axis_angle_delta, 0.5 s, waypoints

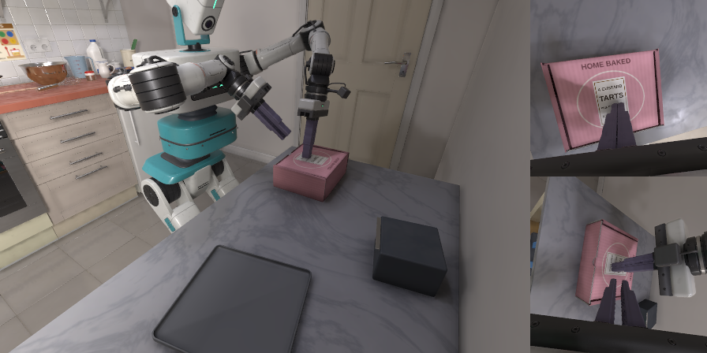R 410 15 957, 69 25 -68, 69 4 72, 10. L 471 56 889, 1 -21 -98, 6 -98 21, 0. Base. Camera 811 -626 1242, -52 70 -50, 81 59 -1

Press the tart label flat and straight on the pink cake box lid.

right position: 0.5 -1.3 4.7; rotation: -0.36 0.41 -0.84 0.5; gripper: 6.9
left position: 0.0 3.6 6.6; rotation: -0.96 -0.25 -0.11 0.1; gripper: 7.1
base: 0.0 0.0 0.0
